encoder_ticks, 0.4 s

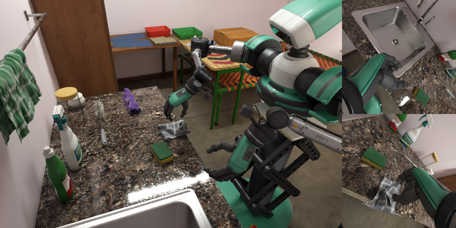R joints 95 47 -92 119 51 -86 73, 488 -126 249, 2 -15 -99, 100 -2 2, 39, tips 15 21 124, 21 74 125, 4 74 125, -13 74 121, -28 76 109. L joints 66 75 -50 123 66 -72 135, 519 240 342, 48 -66 -57, -42 -75 51, 40, tips 15 -19 125, 21 -74 125, 4 -75 125, -13 -75 121, -27 -77 109. Torso joints 294. Base. Camera 772 635 826, -26 -78 -57, -95 33 -1
3133,2580,1001,3406,2628,1072,2879,39,15,21,124,21,74,125,4,74,125,-13,74,121,-28,76,109,2801,2905,1474,3452,2797,1225,3588,40,15,-19,125,21,-74,125,4,-75,125,-13,-75,121,-27,-77,109,294,0,0,2048

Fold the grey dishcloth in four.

3095,2720,1006,3481,2623,1215,2801,34,15,21,124,21,72,125,4,71,125,-13,73,121,-27,75,109,2801,2905,1474,3452,2797,1226,3588,40,15,-19,125,21,-74,125,4,-75,125,-13,-75,121,-27,-77,109,294,0,0,2048
